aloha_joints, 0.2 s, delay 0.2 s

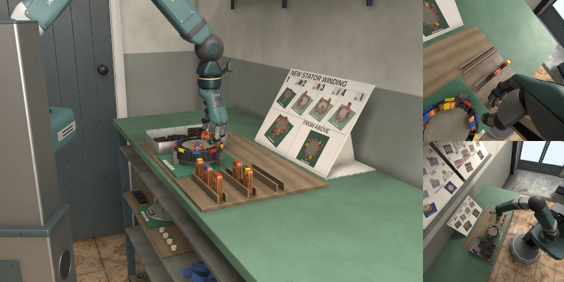R joints 70 30 109 41 78, 258 -429 144, 51 32 -80, -67 -43 -60, 29, tips 15 25 124, 24 69 125, 7 69 125. Torso joints 716. Base. Camera -871 -470 462, 96 3 -29, 3 -100 -1
[1.215, 0.531, 1.902, 0.707, 1.362, 0.31, 0.015, 0.025, 0.124, 0.024, 0.069, 0.125, 0.007, 0.069, 0.125, 0.716, 0.000, 0.000, 0.000]

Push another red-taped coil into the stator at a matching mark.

[1.289, 0.641, 1.702, 0.799, 0.636, 0.31, 0.015, 0.025, 0.124, 0.024, 0.070, 0.125, 0.007, 0.069, 0.125, 0.716, 0.000, 0.000, 0.000]
